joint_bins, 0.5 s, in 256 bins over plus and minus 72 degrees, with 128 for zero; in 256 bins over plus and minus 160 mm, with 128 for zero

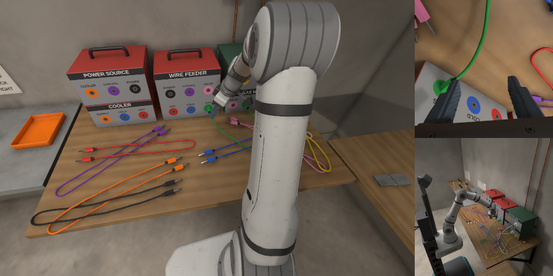R joints 15 21 106 28 45 -80, 600 -63 122, 26 28 -92, -73 69 0, 58. Torso joints 442. Base. Head -15 47. Camera 1 130 624, 66 -17 -73, -25 -97 0

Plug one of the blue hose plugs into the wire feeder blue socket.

130 122 130 116 149 86 134 128 128 128 128 128 128
